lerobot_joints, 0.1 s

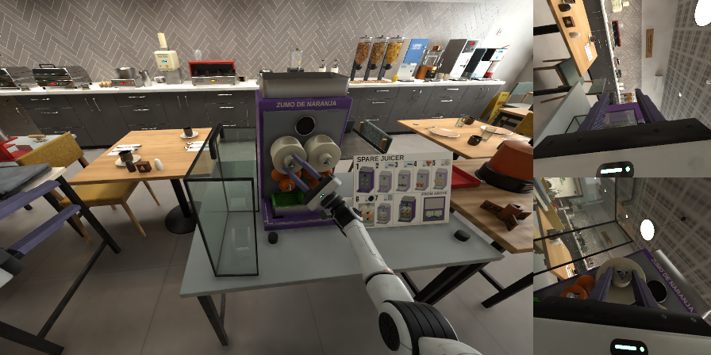R joints 41 -2 2 42 121 -58 -1, 711 -42 284, 58 71 40, 10 -55 83, 43. L joints -8 13 60 124 84 -63 46, 431 483 343, 99 -11 1, -1 2 100, 61. Torso joints 398. Base. Head 4 36. Camera 157 6 622, 81 5 -59, 7 -100 0
{"right_j1.pos": 40.7, "right_j2.pos": -2.4, "right_j3.pos": 1.7, "right_j4.pos": 41.7, "right_j5.pos": 121.2, "right_j6.pos": -58.0, "right_j7.pos": -1.2, "right_grip.pos": 34, "left_j1.pos": -8.4, "left_j2.pos": 12.7, "left_j3.pos": 59.7, "left_j4.pos": 123.8, "left_j5.pos": 84.2, "left_j6.pos": -62.7, "left_j7.pos": 45.6, "left_grip.pos": 48, "t1.pos": 397.7, "forward.pos": 0.0, "left.pos": 0.0, "turn_left.pos": 0.0, "pan.pos": 3.9, "tilt.pos": 36.0}

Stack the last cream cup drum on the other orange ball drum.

{"right_j1.pos": 40.7, "right_j2.pos": -2.4, "right_j3.pos": 1.7, "right_j4.pos": 41.7, "right_j5.pos": 121.3, "right_j6.pos": -58.1, "right_j7.pos": -1.3, "right_grip.pos": 49, "left_j1.pos": -8.4, "left_j2.pos": 12.7, "left_j3.pos": 59.7, "left_j4.pos": 123.8, "left_j5.pos": 84.2, "left_j6.pos": -62.7, "left_j7.pos": 45.6, "left_grip.pos": 48, "t1.pos": 397.7, "forward.pos": 0.0, "left.pos": 0.0, "turn_left.pos": 0.0, "pan.pos": 3.8, "tilt.pos": 36.0}
